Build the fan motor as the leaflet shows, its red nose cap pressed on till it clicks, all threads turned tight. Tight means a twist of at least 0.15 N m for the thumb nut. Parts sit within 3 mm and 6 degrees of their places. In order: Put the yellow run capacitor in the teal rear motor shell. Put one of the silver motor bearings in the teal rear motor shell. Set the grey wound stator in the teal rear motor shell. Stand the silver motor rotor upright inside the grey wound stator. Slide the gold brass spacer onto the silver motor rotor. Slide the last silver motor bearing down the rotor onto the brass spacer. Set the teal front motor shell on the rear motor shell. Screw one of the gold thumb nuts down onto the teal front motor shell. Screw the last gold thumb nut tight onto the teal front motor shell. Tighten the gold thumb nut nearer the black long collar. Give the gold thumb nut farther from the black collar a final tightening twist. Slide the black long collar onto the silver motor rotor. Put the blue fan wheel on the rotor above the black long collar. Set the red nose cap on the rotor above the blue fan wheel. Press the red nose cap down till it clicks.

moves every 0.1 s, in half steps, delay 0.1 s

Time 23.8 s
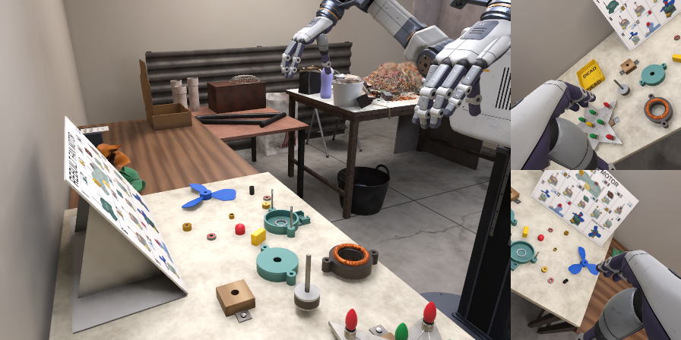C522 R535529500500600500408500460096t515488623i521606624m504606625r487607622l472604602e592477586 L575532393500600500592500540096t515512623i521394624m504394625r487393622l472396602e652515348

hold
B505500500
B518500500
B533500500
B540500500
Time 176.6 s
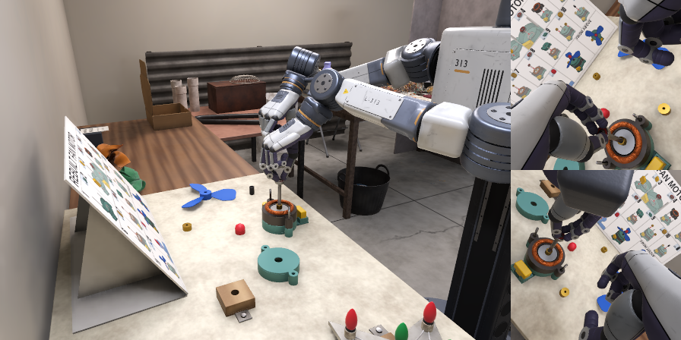C522 R514572478500600500427500431019t517523607i517571608m507544574r490540566l479539559e552554569 L512579445499600500600501502003t515463624i524444625m506445624r490460566l479460559e590540381

L499538498
L500544497m501497503e503516500
L502550499i500501500m501495504e504516499
L502560499t501499500m501494504
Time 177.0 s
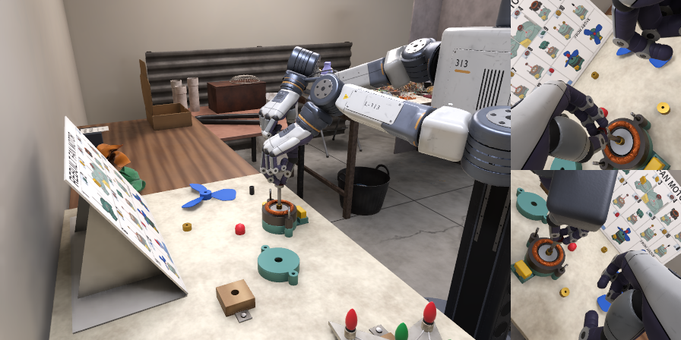C522 R514571478499600500427500431019t517523607i517571608m507544574r490540566l479539559e552554569 L512582445498600500600502502003t515463624i524443625m506448623r490460566l479460559e590542381

L502564499i499501500m501493505
L502566499m501492505
L502564499m501491506
L502562499i499502500m501491506
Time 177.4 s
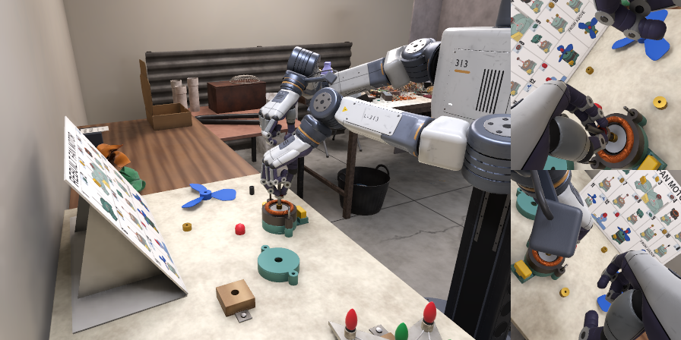C522 R514572478500600500427500431019t517523607i517571608m507544574r490540566l479539559e552554569 L512589445499600500600501502003t515463624i524443626m506447623r490460566l479460559e591545382

L502562499m501490506
L502558499i499503499m500489506
L503554500t501499501i500502499
Li500502499m501487507
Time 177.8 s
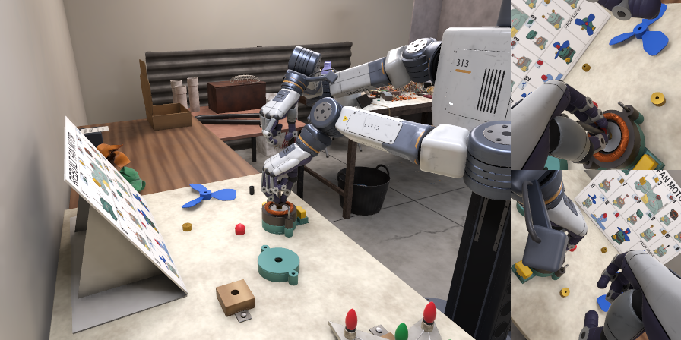C522 R515571478499600500427499431019t517523607i517571608m507544574r490540566l479539559e552554569 L512593445497600500600503502002t514463624i523444626m506448623r490460566l479460559e592548382

Lt502499501m501486507
hold
L502552499t502500500m502486507
L500542500t502501500m502485507
L500528500m502485508
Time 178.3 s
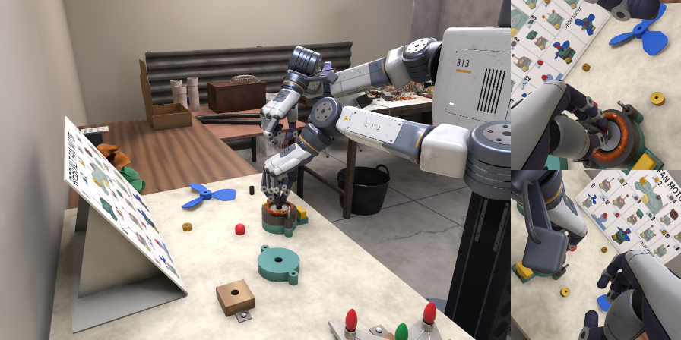C522 R515571478499600500427499431019t517523607i517571608m507544574r490540566l479539559e552554569 L512593445498600500600502502001t515461624i524444626m506446624r490460566l479460559e592548382

L498516501i499502499m502484508
L498502501t502507501i499496499m501478507e499492498
L500480503t502517500i500486499m501468505e496480498
L500456500t500515500i500486500m500469502
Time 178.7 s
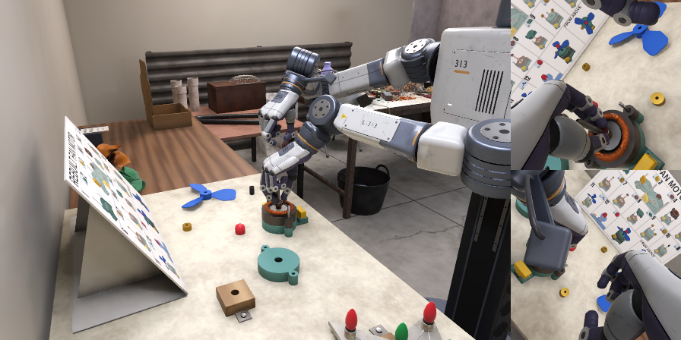C522 R514572478500600500427500431019t517523607i517571608m507544574r490540566l479539559e552554569 L512592445500600500600500502012t516466625i523442625m507435629r490460566l479460559e591547382

L498426491t499508499i501491500m499496497
L500418476t498502500i500496501m499510496
L497446447500492500500t499512500i500487501m500501497
L493490419500484500500t499524500i500476500m500484498
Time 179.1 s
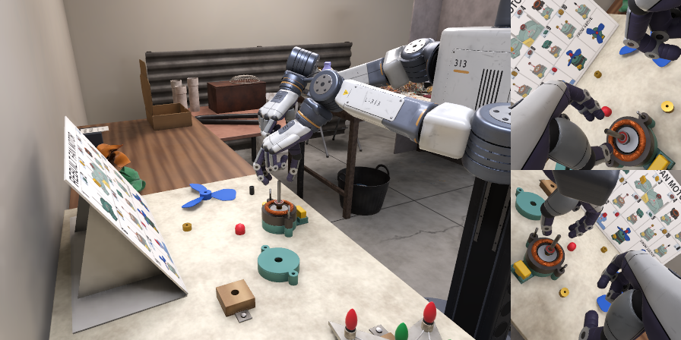C522 R514572478500600500427500431019t517523607i517571608m507544574r490540566l479539559e552554569 L512578442500600500600500503036t515478625i524429625m506424627r490460566l479460559e591540380

L493528406500482500500t500530499i500471500m500473499e530508455
L494546407500484500500e531518460
L494554410500486500500i500490499e532524464
L492554412500486500500e531522468
